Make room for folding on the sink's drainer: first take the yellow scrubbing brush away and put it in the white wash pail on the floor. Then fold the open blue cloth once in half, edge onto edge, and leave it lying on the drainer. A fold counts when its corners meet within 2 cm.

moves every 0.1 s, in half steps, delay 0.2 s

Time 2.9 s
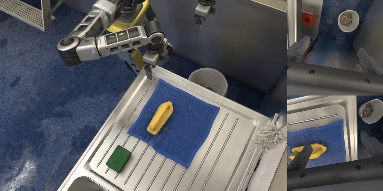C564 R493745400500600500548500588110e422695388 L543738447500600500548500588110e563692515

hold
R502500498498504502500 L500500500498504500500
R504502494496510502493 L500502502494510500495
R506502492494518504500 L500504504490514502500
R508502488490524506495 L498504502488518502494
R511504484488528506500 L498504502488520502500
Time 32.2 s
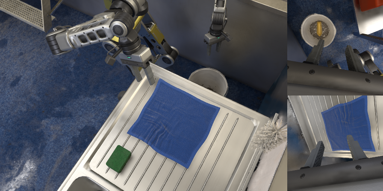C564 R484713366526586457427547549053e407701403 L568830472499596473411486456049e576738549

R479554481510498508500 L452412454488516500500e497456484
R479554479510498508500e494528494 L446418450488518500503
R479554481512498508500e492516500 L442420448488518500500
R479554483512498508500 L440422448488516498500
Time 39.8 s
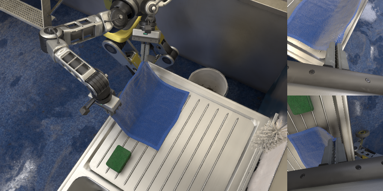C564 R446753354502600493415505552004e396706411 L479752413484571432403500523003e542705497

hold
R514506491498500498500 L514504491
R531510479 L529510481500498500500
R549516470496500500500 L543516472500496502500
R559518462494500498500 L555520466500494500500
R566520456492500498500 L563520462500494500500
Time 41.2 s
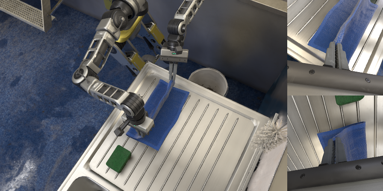C564 R477766334506599484415513552004e421739386 L509765394489571431401500516003e548719497

R527540481496500500500 L527542483
R521538485 L520540487500498500500
R516538491 L516536491
R512534492498500498500 L512532492
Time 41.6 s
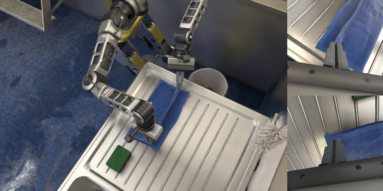C564 R484775330505598481416515551004e430747384 L516774390490571430401500514003e548726495

R510532492 L510530494e496510496
R506520496 L506520496500498500500e496502498
R502508498 L502508498e498500500
Le500504500
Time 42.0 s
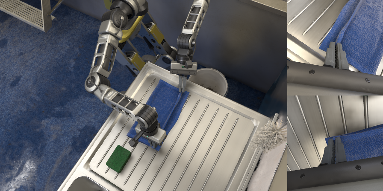C564 R487782328506598480416516551004e431750384 L519781389491571430401500513003e547730494

hold
hold
R504500498 L502502500
R508500496500500500520 L502502498500500500521
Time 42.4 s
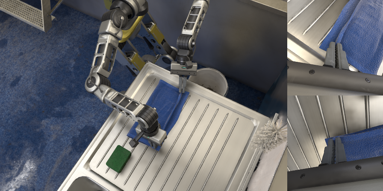C564 R487783328506598480416516551004e431750384 L519782389491571430401500513003e547730494

R506500496
R502500498
hold
R500498500 L500496500
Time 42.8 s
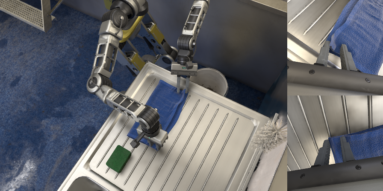C564 R488783328506598480416515551024e433751384 L519782388491571430401500513024e547731494

R500484500 L500484502
R498466500500500500506 L500468506500500500506
R494452502 L500454510
R488444504500500500536 L497444514500500500530
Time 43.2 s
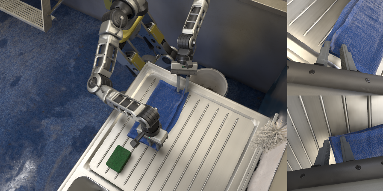C564 R488780328506598480416516551024e433750384 L519779389491571430401500513026e547730494

R472438507 L493440522
R458438508500500500540e466462503 L489438530500500500534e511452518
R450442508500500500540 L485440533
R448450508500500500540 L483448533500500500520
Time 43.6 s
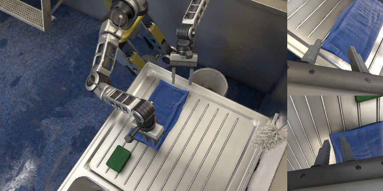C564 R483767329506598480416516551028e433746383 L518767393491571430401500513074e550723497

R458464506500500500540 L489462526
R470474505500500500526 L491474518
R484488501 L496486510
hold
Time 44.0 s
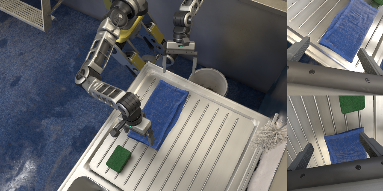C564 R473757330506598480416516551110e424739385 L515756399491571430401500512110e552715502

hold
R500500500
hold
hold
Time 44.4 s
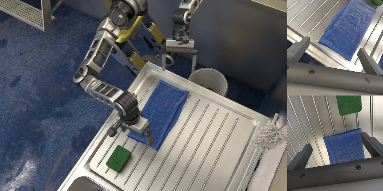C564 R472756330506598480416516551110e423737385 L514755400491571430401500512110e552713502

hold
hold
hold
hold
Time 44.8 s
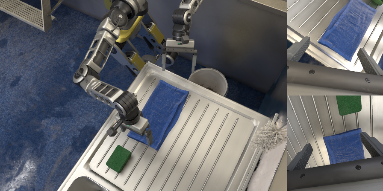C564 R472756330506598480416516551110e423737385 L514755400491571430401500512110e552713502

hold
hold
hold
hold
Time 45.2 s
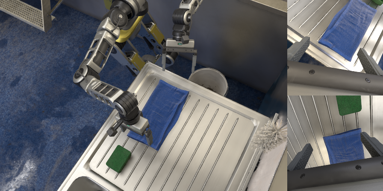C564 R472756330506598480416516551110e423737385 L514755400491571430401500512110e552713502

done
